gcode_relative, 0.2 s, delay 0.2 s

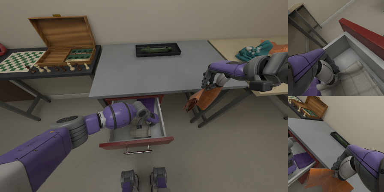R 401 -273 973, 8 2 -100, 96 26 9, 0, tips 11 36 125, 22 49 125, 5 53 126, -13 47 121. L 389 -68 598, 0 18 -98, 1 98 18, 0, tips 15 -36 125, 22 -51 126, 4 -51 126, -13 -48 122. Base. Head -5 55. Camera 171 -6 1261, 57 -5 -82, -9 -100 0

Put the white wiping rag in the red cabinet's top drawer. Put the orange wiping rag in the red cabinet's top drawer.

T2 G91 G1 X-0.3 Y-7.9 Z-1.2 A-5.0 B0.5 C-0.2 S0.0
